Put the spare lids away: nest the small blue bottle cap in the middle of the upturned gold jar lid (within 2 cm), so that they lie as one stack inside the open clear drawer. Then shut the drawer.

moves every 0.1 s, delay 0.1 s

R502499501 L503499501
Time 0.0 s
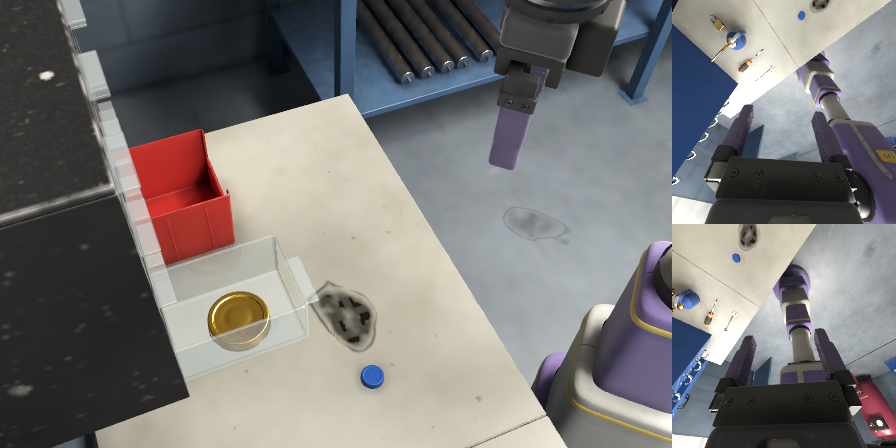C552 R548613409500600500539500592068e584577452 L533588342500600500538500592068e581551313

R502501501 L503501501
R503507501e499508498 L502507501e496509501
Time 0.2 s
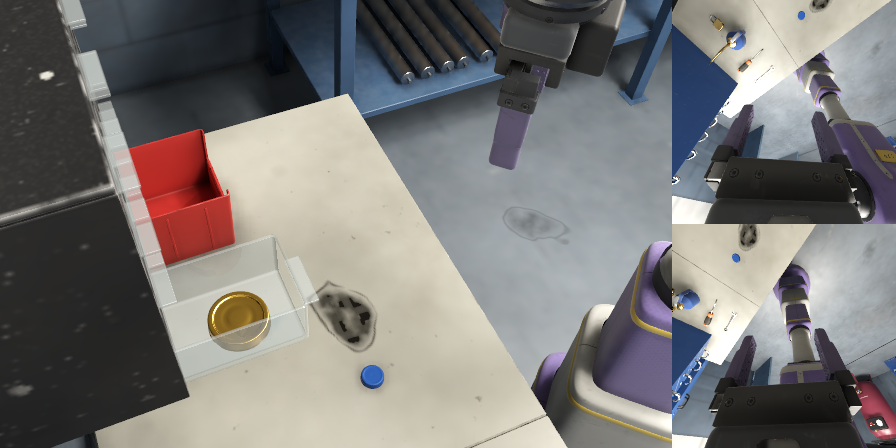C552 R548614409500600500539500592068e584577452 L533589342500600500538500592068e581551313

R503514501e499516498 L502514500e496518501
R502520501e499522498 L502519500e496523501
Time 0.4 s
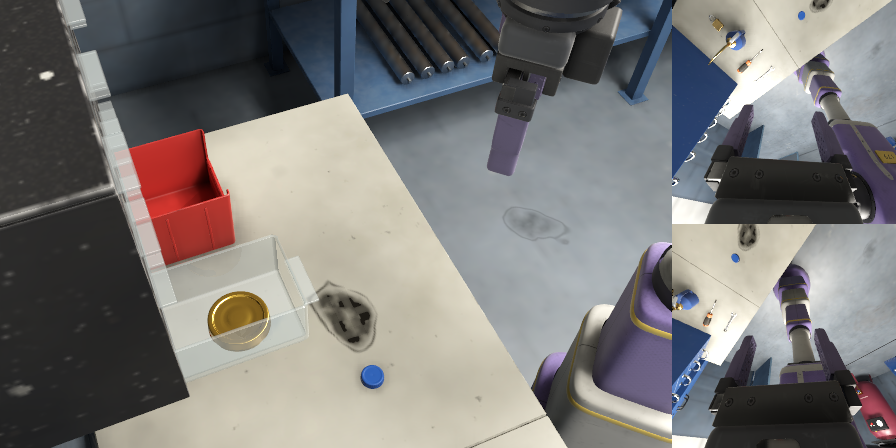C552 R548617409500600500539500592068e584581452 L533592342500600500538500592068e581555313

R502524500e498524498 L502524501e496524500
R502525500e498524499 L503525501e496524499
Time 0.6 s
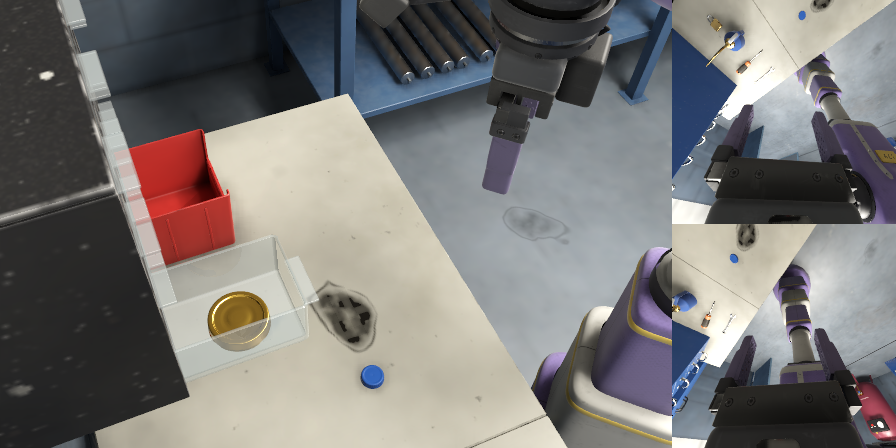C552 R548623409500600500539500592068e584586452 L532598342500600500538500592068e580560313

R502522501e499522499 L503521501e497522500
R503519501e499521499 L503519501e497520502
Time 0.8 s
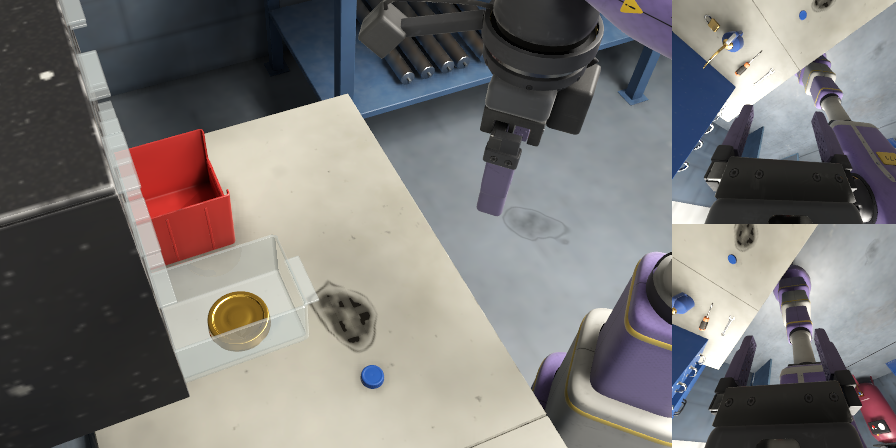C552 R548628409500600500539500592068e584591452 L533603342500600500538500592068e580565312

R503518501e499520498 L502519501e497520502
R502518501e499520498 L502518501e497520502
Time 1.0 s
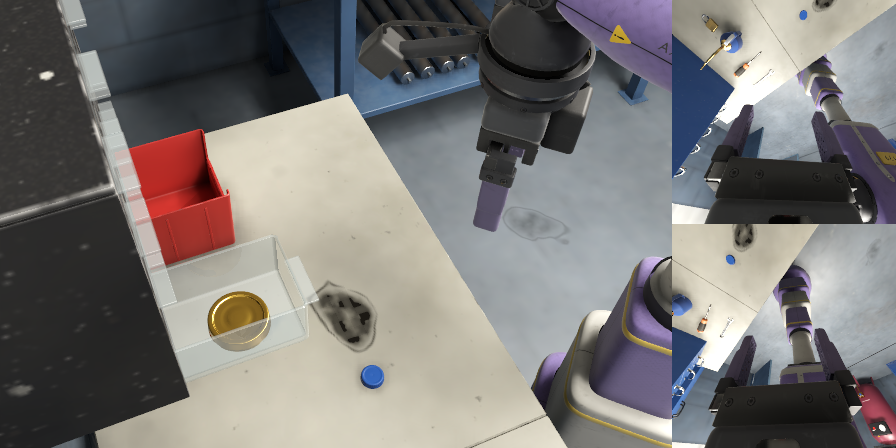C552 R548632409500600500539500592068e584595452 L533607342500600500538500592068e580570312

R502520501e499521498 L502519500e497521501
R502520501e499521498 L503520500e497521501
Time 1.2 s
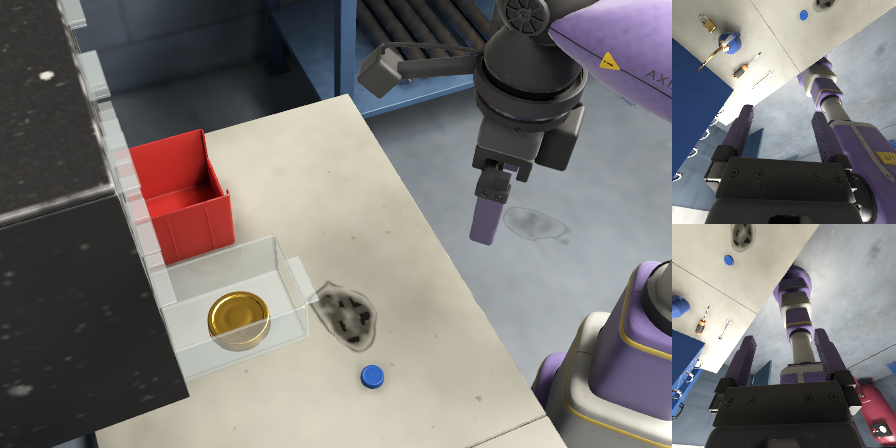C552 R548637409500600500539500592068e583600452 L532612342500600500538500592068e580575312

R502519501e499520498 L503519500e497520502
R502519501e499521498 L502519501e497520502
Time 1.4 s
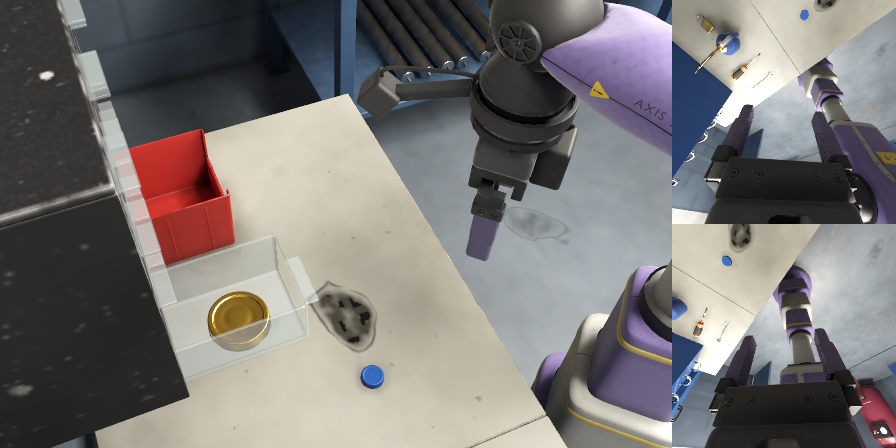C552 R548641409500600500539500592068e583604452 L533616342500600500538500592068e580580312

R503516501e498520498 L502516501e497519503
R503510500e499515497 L503510501e498515503
